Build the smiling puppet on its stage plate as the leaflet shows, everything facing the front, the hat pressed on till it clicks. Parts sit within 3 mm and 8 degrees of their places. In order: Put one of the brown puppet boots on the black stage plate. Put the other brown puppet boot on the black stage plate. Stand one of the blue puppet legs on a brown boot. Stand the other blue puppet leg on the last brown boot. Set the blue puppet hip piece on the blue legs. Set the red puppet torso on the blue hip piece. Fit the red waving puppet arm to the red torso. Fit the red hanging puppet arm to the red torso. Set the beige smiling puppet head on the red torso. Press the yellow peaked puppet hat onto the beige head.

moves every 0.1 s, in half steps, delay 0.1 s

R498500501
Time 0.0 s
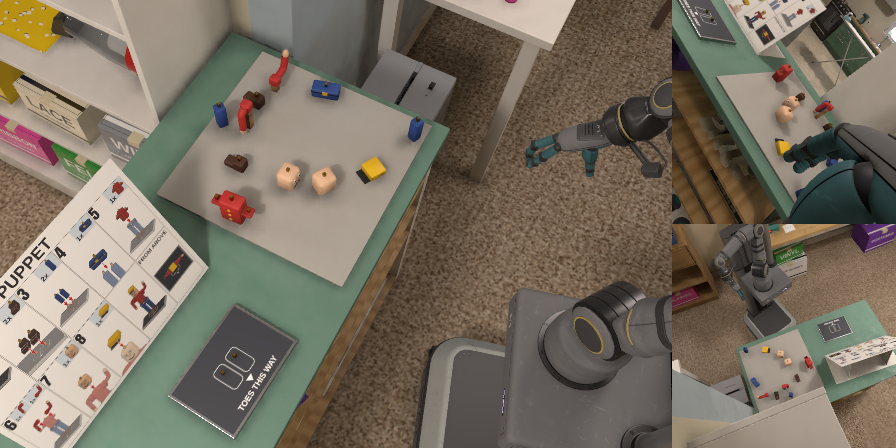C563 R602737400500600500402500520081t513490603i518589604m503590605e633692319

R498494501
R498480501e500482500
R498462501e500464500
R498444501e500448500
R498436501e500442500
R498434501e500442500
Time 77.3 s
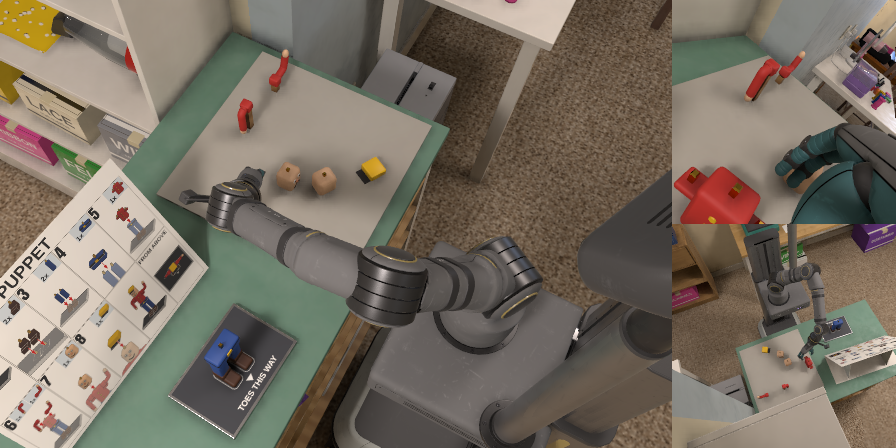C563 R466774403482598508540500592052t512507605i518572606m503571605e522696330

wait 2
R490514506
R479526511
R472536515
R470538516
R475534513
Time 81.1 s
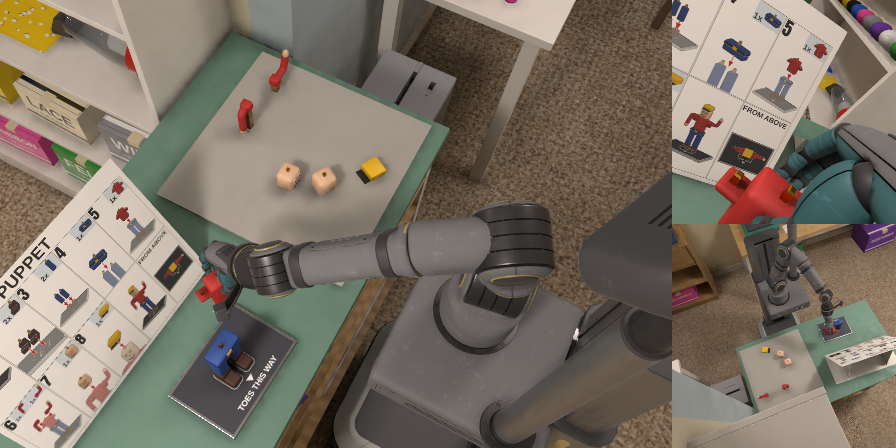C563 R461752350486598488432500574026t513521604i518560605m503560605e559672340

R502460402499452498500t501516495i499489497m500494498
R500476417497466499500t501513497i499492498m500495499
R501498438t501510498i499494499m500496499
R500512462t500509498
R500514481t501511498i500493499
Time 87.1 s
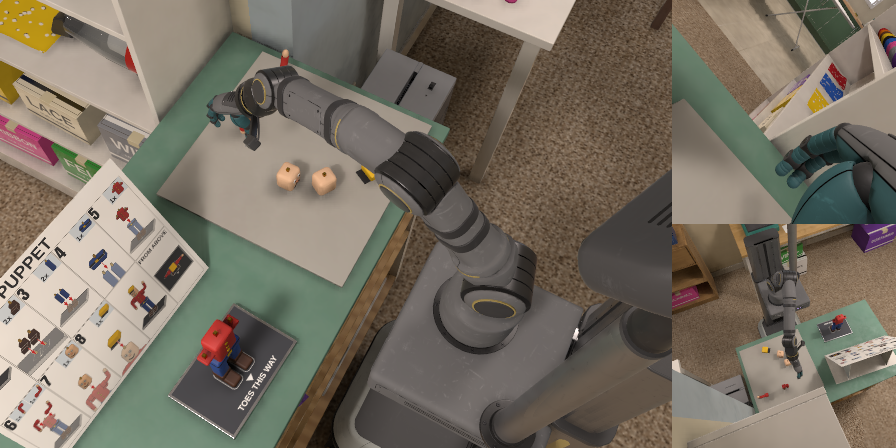C563 R463761439505599509412500548052t512507604i518572605m503571605e531687367

R555536659513498494500
R558536660513498494500
R559536657511498495500
R556536652510500496500
R553534639508500497500
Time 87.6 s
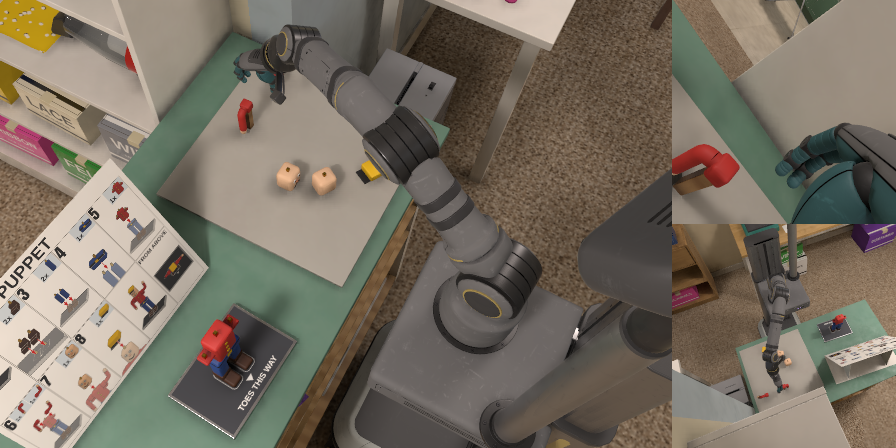C563 R474768470509598517412500547052t512507604i518572605m503571605e530700387

R545532620506500498500
R536534595
R527536568
R516534544
R509522525
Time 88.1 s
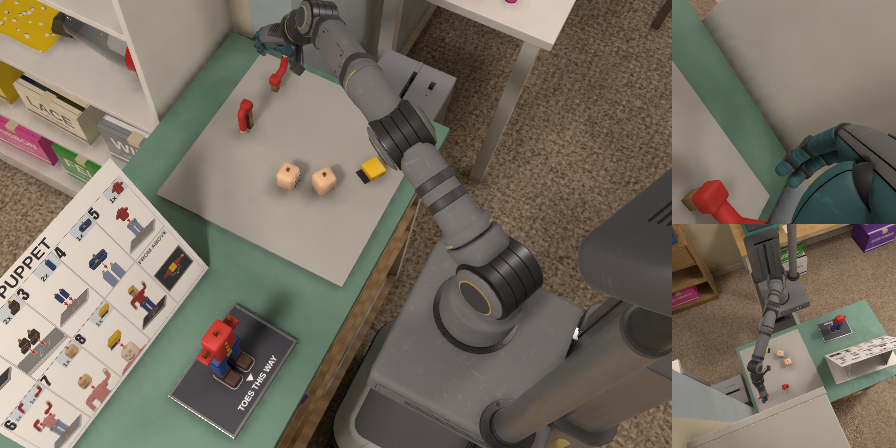C563 R480775489510598519411500547052t512507604i518572605m503571605e533717400

hold
hold
hold
R500500500
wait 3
R501498497
hold
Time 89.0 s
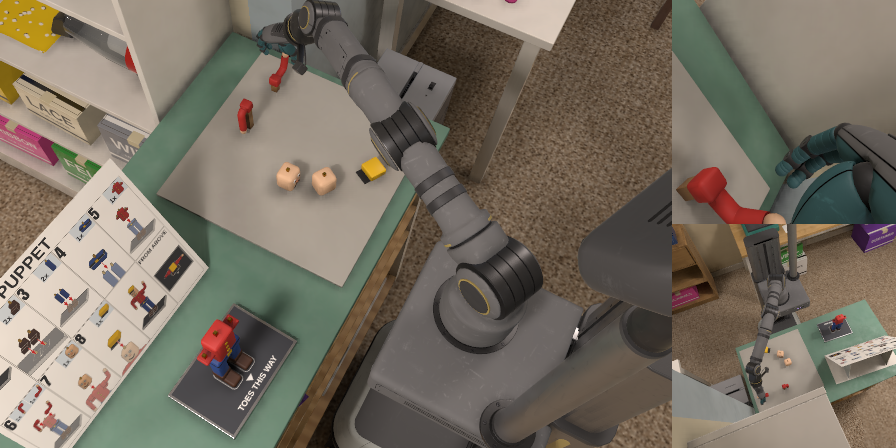C563 R481777490509598519412499547052t512507604i518572605m503571605e534719402

hold
hold
hold
R496514493501500497500t501505500i500495500m500495500
R493528485502502496500
R489538479t500501500i500499500m500499500
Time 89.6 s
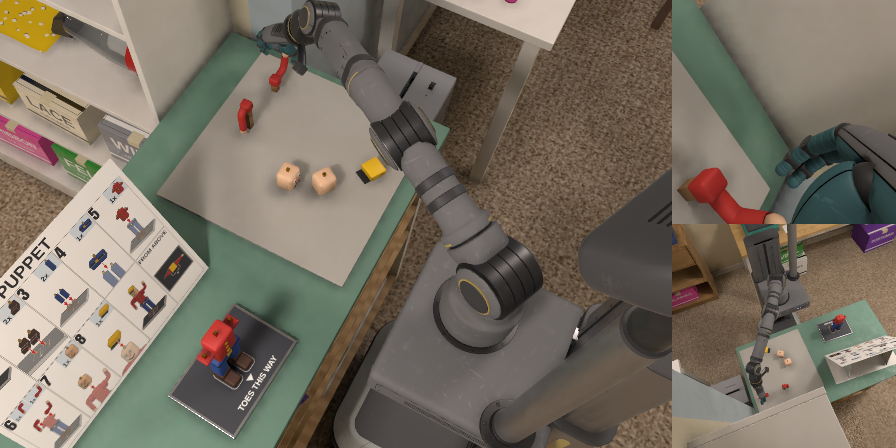C563 R480778489510598520412500547046t513510604i518568605m503568605e533718401

R488542477t501511499i500494499m500497499
R488540477502500499500t500501500i500499500m500499500
R491538478t500510499i500493499m500496499
R493532481t499497500i500501500m500500501
R492526484
